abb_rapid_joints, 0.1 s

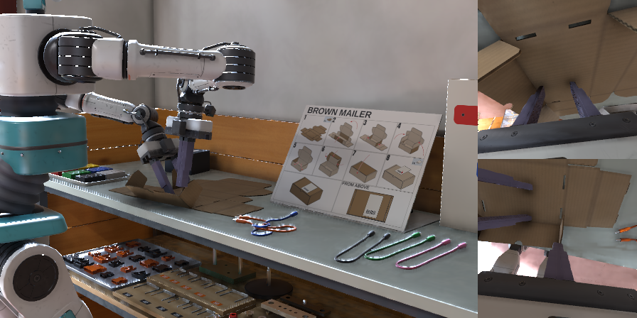R joints 86 35 -97 106 -87 85 -114, 383 -127 79, -16 0 -99, 7 -100 -2, 0. L joints 67 30 -90 93 -94 47 -28, 455 -30 19, 4 -58 -81, 100 7 1, 58. Torso joints 352. Base. Camera -577 -1350 393, 68 72 -16, 73 -69 0
T_ROB_R: MoveAbsJ [85.9,35.1,-96.9,105.8,-86.6,84.9,-114.0], vmax, fine, tool0;
T_ROB_R: g_MoveTo 0.0;
T_ROB_L: MoveAbsJ [67.3,29.9,-90.4,93.3,-94.4,47.1,-28.4], vmax, fine, tool0;
T_ROB_L: g_MoveTo 58.5;
Set_torso [352.5];
Set_base [0.0,0.0,0.0];

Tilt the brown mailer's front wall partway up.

T_ROB_R: MoveAbsJ [85.6,33.6,-96.7,100.4,-87.4,84.5,-117.5], vmax, fine, tool0;
T_ROB_L: MoveAbsJ [66.5,29.0,-91.5,92.4,-95.2,47.1,-28.9], vmax, fine, tool0;
T_ROB_L: g_MoveTo 59.7;
Set_torso [350.8];
